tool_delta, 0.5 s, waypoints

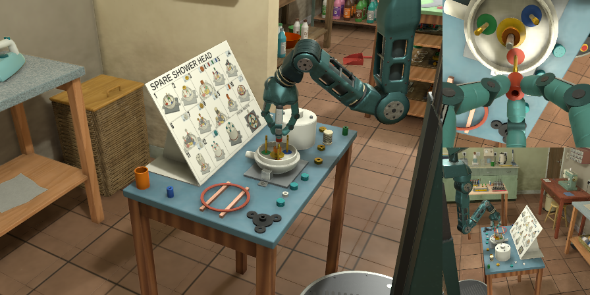R 147 618 1210, 0 100 0, 76 0 -65, 12, tips 0 -15 152, 12 7 152, -12 7 152. Base. Camera 766, -1 48 88, 100 2 0

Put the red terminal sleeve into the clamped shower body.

R501500512500500500488t500509496i488494494m513492493 B500500500
